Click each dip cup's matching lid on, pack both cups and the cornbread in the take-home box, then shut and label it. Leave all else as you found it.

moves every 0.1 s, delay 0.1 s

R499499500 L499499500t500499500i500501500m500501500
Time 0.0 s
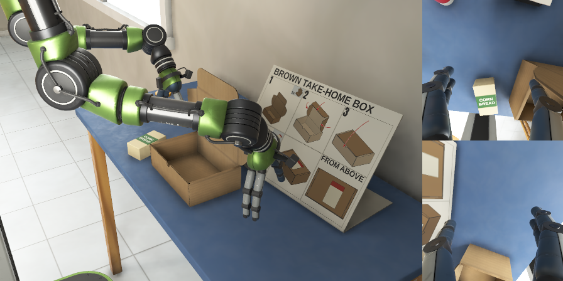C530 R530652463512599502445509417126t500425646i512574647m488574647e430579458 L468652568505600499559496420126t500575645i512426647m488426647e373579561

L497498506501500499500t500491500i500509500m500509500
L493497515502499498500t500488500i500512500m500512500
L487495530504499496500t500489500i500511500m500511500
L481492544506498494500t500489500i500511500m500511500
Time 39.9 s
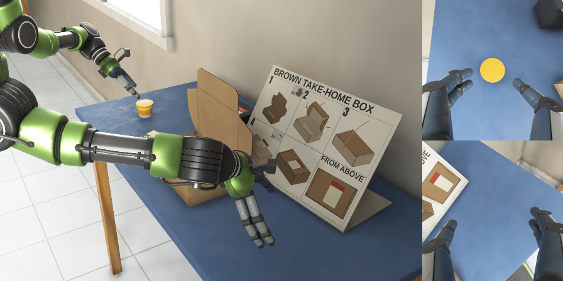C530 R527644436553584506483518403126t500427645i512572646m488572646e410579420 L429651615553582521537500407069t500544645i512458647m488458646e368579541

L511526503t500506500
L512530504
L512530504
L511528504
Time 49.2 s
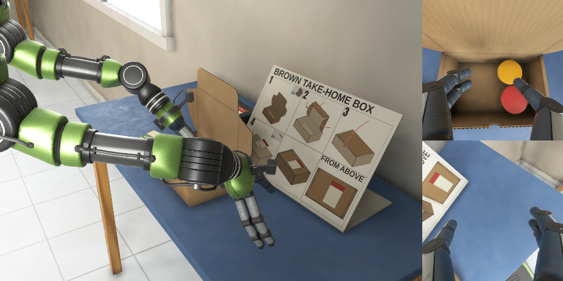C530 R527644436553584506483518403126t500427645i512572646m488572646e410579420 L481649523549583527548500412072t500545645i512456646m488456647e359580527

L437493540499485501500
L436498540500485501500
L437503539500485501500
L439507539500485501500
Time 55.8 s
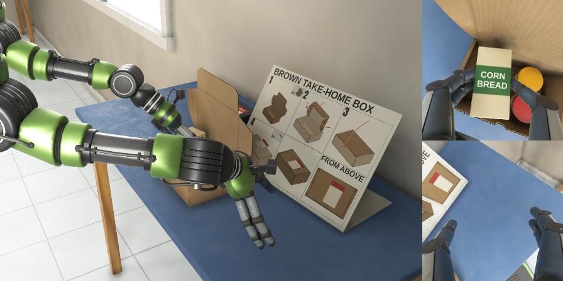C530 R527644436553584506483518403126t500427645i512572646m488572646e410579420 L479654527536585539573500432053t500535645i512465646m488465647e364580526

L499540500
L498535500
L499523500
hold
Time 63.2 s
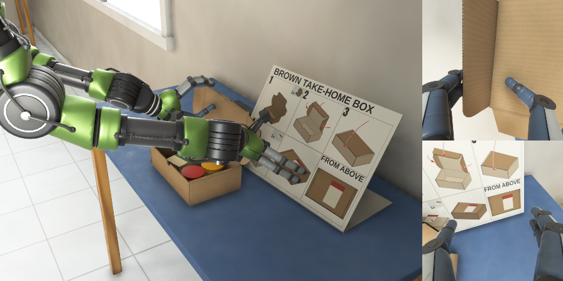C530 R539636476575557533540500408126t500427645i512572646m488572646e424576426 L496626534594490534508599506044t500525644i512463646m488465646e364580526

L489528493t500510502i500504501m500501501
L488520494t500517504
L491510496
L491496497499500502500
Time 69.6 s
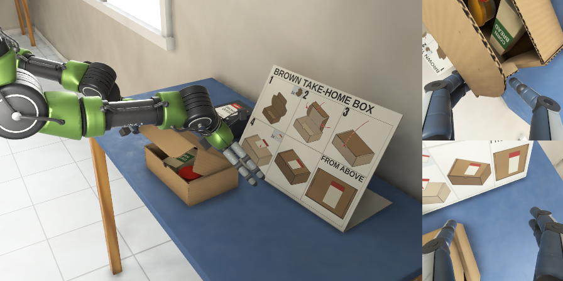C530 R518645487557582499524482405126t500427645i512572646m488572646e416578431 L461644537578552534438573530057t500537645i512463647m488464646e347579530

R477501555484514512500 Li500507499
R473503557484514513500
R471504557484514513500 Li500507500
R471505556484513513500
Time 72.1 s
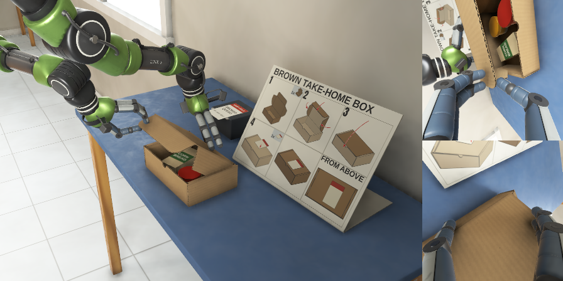C530 R498652522532586460515454413126t500425645i512574646m488577645e433560467 L450637519579548539449586498025t500520643i512477645m488478645e343577539

L516507462485489491500t500506501i500497501
R499500498501501500500m500494502 L516508468488490492500t500501500
Rm500494503 L511513479491494495500
Rm500494503 L508520490
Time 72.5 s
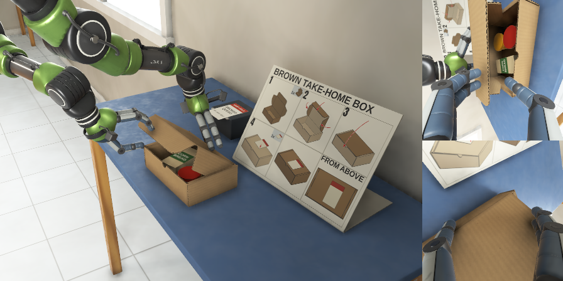C530 R498652521531586459514454413126t500425645i512574646m488576646e433560467 L455639508578546542459589479040t500530645i512472647m488472646e350579536

R499501499501501500500m500493503 L506525499498499499500
L508527504
R500501499501502500500 L510525506
Rm500493502 L512522508
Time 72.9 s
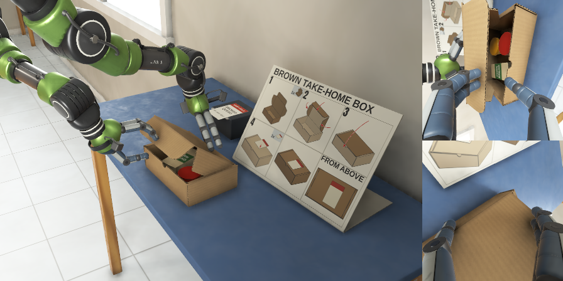C530 R497652521531586459514454412126t500425645i512574646m488575647e434559467 L457646507578546542461589476041t500529645i512472647m488472646e353579534

R500501498502503500500 L512519508
R499502498502503500500 L512516508m500500501
R499503498503505501500 L508517506
R498504497504507502500m500497501 L505519504
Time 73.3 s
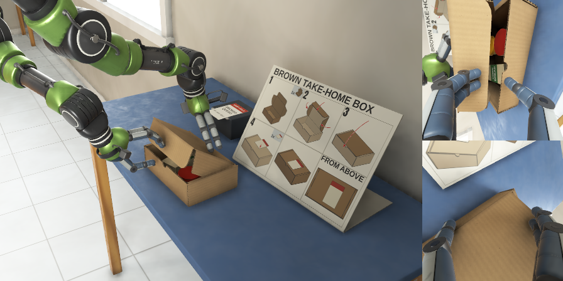C530 R498652521530587460511455412126t500425645i512574646m488572647e434559467 L461652509578546542461589476040t500529645i512472647m488473646e355580532

R498505497505508503500 L502521501
R497506496505508504500m500498501 L500521499
R498507496505508504500t500501500m500499501 L496517496
R498507496506507504500 L492513494m500498501
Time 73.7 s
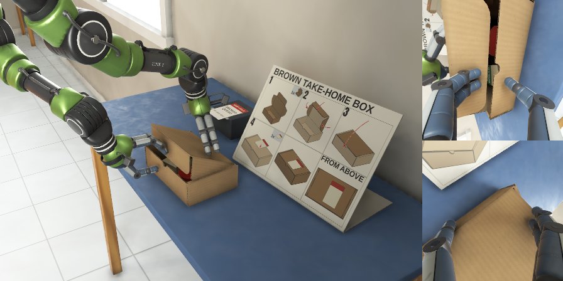C530 R497654520524589462506459409126t500424645i512574646m488571647e435559466 L461658510578546542461589476040t500529645i512472647m488473646e358580530

R498508496507507505500m500500501 L488507491
R497509496508508505500m500499500 L485501489m500497501
R498511495509509506500m500499500 L483494487m500495501
R499512495510509506500t500499500 L483489487m500498500
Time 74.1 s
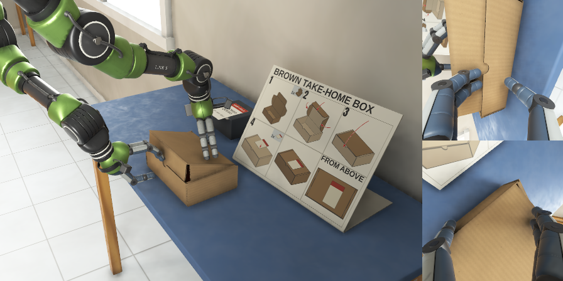C530 R497656520516593466501465406126t500426645i512574646m488575647e436560465 L458661508578546542461589476040t500529645i512472647m488472647e357580531

R500512496512508506500m500497501 L484485488
R500511497512506504500 L487482490m500501499
R500510497509504502500 L489482493
R499508498 L492484495
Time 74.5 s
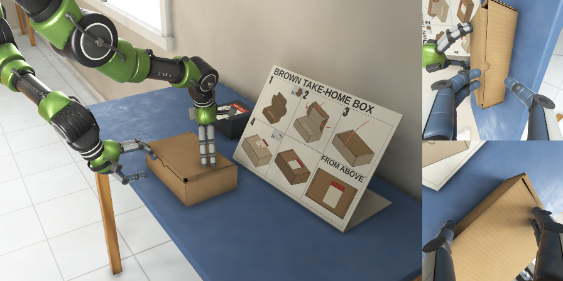C530 R497660520508596475495475403126t500424645i512574646m488575646e438560462 L454656504578546542460589476040t500529645i512472647m488472647e354580534

Rm500496501 L495488497
R498504498502501500500m500495502
Ri500499501m500494503
hold
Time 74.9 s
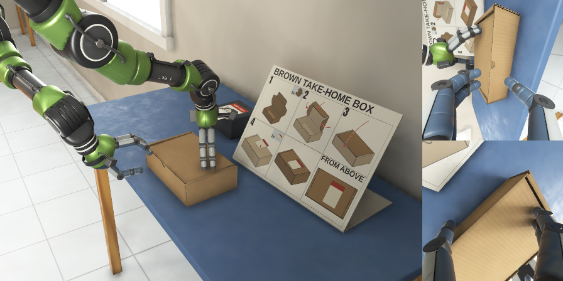C530 R497660520508597477494477403126t500424645i512575646m488577645e438560462 L452653503578546542460589476040t500529645i512472647m488472646e353579535

Ri500498501m500493503
Ri500497501m500492503
Rm500491503
hold
Ri500497501m500491503 L500500499
R498504498 L500500498
Ri500497502m500491504
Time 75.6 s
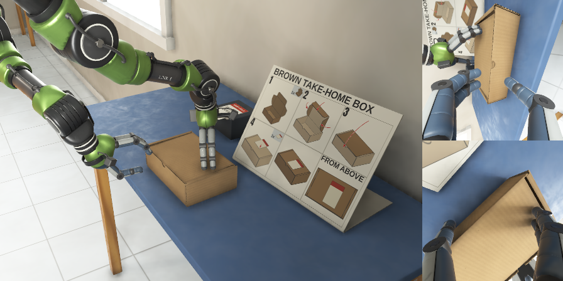C530 R497660520507597476494477403126t500424645i512574646m488576646e438560462 L452653503578546542460589476040t500529645i512472647m488472646e354579535

Rm500490504
hold
hold
R499494498t500509500i500490500m500487501 L501493507
R499483498503500500500t500505502i500497501m500495502 L503487516501500499500
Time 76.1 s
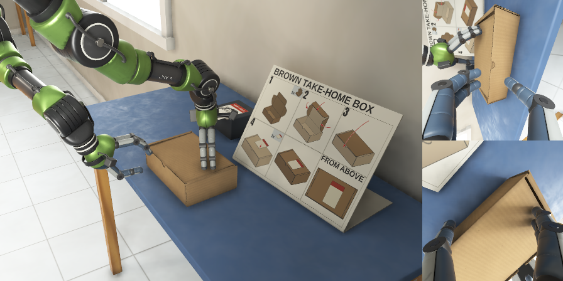C530 R497660519507597476494477403126t500426646i512573647m488574646e438560462 L452653503578546542460589476040t500529645i512472647m488472646e354579535

R502469497504497498500t500510503i500491502m500490503 L507478531502499498500
R504461494504492497500t500519504i500485503m500485504 L510473543503499497500
R506466490505486494500t500524503i500480503m500481503 L515471552503498496500
R507478485505482493500t500494497i500503498m500503498 L519474558503499496500
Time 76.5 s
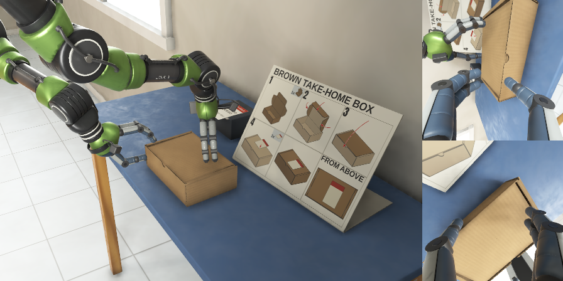C530 R498651518511598481500481402095t500446650i512557650m488558650e432567455 L455646515579544543462590477040t500529645i512472647m488472646e347578536

R508488483506479492500t500488496i500509497m500508497 L525481560503499496500
R509494481506478491500t500496498i500502498m500503498 L529487562503499496500
R510496481506477491500t500497498i500502498m500502498 L533493562503499496500
R510497481506477491500t500504500i500497500m500497500 L535497562503499496500
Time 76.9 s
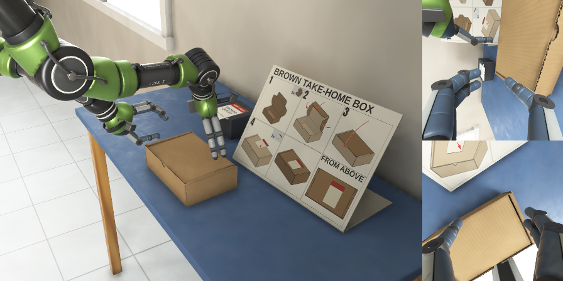C530 R501648513523597491520486403105t500439647i512561648m488561648e428571447 L464641533580540544466592479040t500529645i512472647m488472646e344578531

R510496481506477491500t500496499i500503499m500503499 L536502561503499496500
R509496481507477491500t500497499 L536506561503499497500
R509496481507477491500 L537511560503499497500
R509496481507477491500 L538514558503499497500
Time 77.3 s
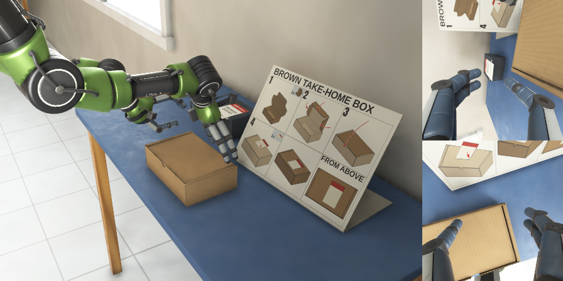C530 R505647508533594505543490410111t500436646i512563647m488564647e425574441 L475642552581536546469593482040t500529645i512472647m488472646e353580526

R509497481506477491500 L538518555503499497500
R510497481506477491500 L536519552503499497500
R510497481506477491500 L530518543
R510497481506477491500 L523515532501499498500
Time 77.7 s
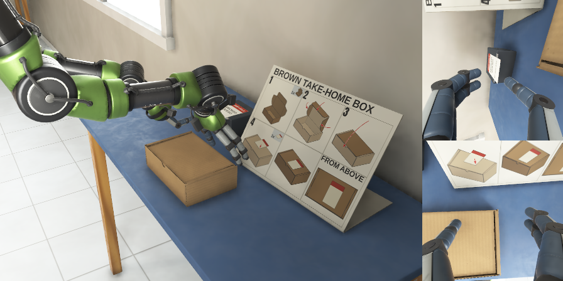C530 R508646503539590520563490423111t500435646i512563647m488564647e424575436 L486648569582532548472595484040t500529645i512472647m488472646e367580527

R510496481506477491500 L514509519
R510496481506477491500
R510496481506477491500
R509497482506478491500
